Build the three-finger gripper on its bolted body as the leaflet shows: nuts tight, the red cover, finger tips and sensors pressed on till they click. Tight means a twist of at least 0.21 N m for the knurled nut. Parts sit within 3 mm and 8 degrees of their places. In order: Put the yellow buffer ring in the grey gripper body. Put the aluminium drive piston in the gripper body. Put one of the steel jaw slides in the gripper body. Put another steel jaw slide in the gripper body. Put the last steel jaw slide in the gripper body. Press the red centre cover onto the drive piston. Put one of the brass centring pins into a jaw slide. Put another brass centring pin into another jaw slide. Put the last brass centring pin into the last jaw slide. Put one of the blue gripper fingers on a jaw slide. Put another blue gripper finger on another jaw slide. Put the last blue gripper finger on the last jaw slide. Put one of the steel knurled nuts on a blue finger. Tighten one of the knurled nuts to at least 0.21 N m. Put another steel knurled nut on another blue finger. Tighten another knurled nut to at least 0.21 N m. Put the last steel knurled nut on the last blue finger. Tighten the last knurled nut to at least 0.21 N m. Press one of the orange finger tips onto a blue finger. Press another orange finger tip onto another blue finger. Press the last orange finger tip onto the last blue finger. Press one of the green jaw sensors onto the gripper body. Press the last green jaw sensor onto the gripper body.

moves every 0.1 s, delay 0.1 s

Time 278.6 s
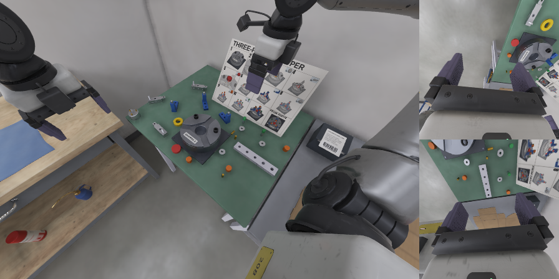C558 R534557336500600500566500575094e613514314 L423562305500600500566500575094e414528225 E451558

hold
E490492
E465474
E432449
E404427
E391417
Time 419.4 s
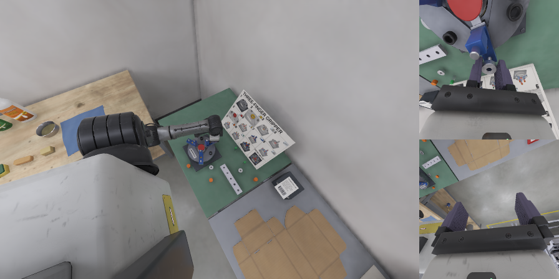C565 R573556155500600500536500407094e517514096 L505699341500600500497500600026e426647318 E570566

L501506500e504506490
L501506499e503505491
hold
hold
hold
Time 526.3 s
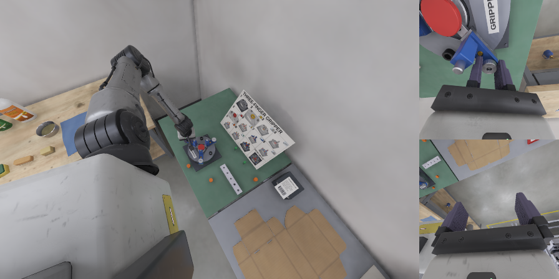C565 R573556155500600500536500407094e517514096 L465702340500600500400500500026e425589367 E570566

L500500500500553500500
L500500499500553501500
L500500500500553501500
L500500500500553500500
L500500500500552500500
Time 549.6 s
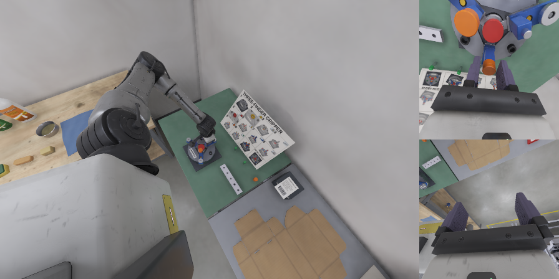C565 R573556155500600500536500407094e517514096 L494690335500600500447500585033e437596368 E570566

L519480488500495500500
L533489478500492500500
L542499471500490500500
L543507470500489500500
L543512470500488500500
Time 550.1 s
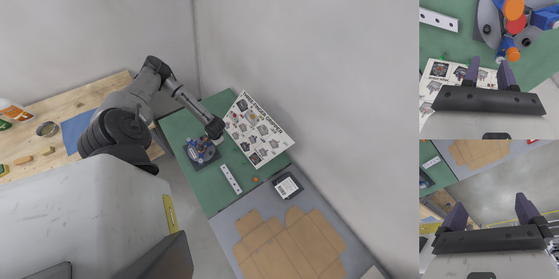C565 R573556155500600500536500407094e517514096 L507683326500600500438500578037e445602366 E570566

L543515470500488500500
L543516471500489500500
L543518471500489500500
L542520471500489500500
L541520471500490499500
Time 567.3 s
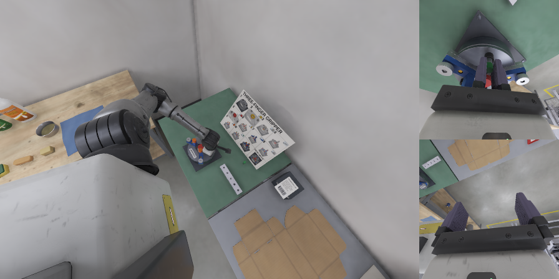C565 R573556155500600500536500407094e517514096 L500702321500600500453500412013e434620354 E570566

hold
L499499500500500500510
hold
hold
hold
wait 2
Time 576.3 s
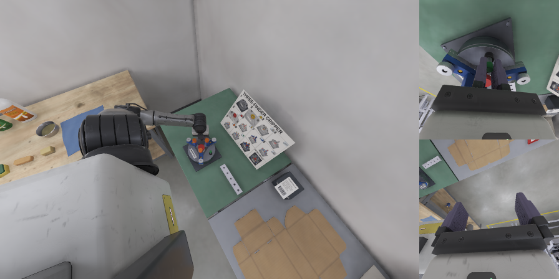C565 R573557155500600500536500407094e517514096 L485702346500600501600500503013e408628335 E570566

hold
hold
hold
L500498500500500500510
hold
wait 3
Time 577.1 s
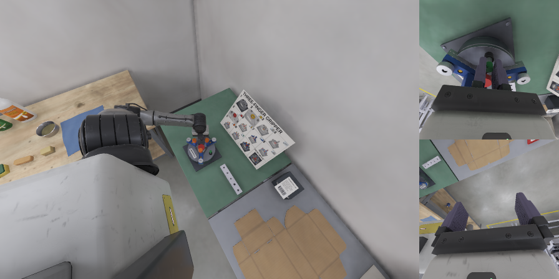C565 R573556155500600500536500407094e517514096 L485701346500600501600500503023e408628335 E570566

hold
hold
hold
L500487500500500500540
L500472500500500500540
L500461501500500500540
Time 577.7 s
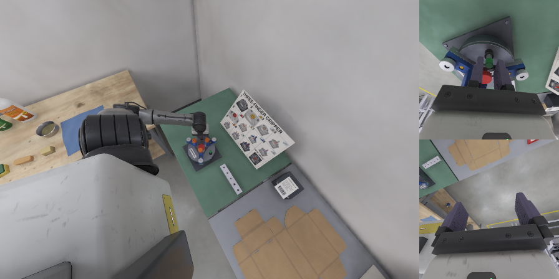C565 R573556155500600500536500407094e517514096 L485695346500600501600500503027e407626337 E570566

L500455500499500500540e494479516
L500450499499500500540e494476518
L500447500500500500540
L500449500500500500539
L501453500
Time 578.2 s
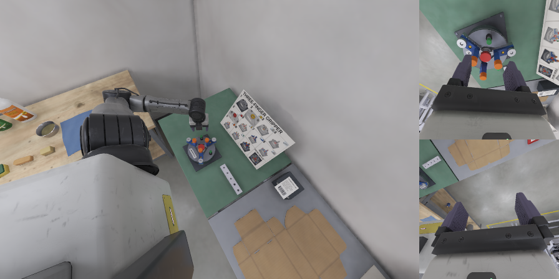C565 R573556155500600500536500407094e517514096 L485668346501600501600499503072e403613345 E570566

L500462499
L500473499
L500486500
hold
L500500500
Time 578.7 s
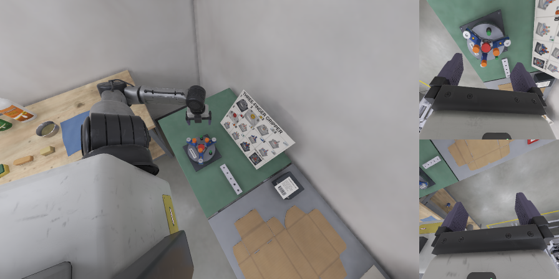C565 R573556155500600500536500407094e517514096 L485655346500600500600500503093e403609348 E570566

hold
hold
hold
hold
hold
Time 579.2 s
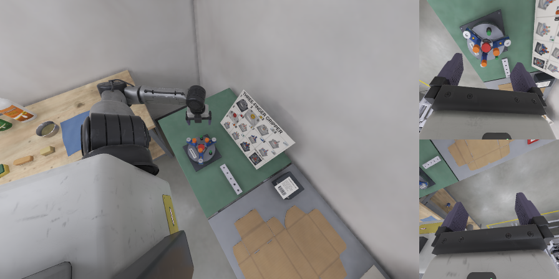C565 R573556155500600500536500407094e517514096 L485655346500600500600500503093e403609348 E570566

hold
hold
hold
hold
hold
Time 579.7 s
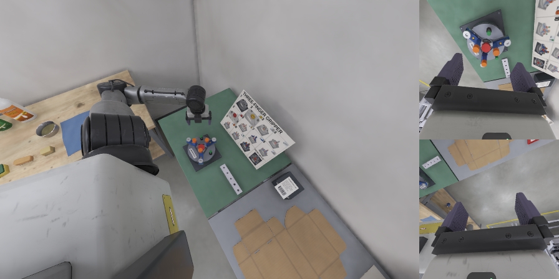C565 R573556155500600500536500407094e517514096 L485655346500600500600500503093e403609348 E570566

done
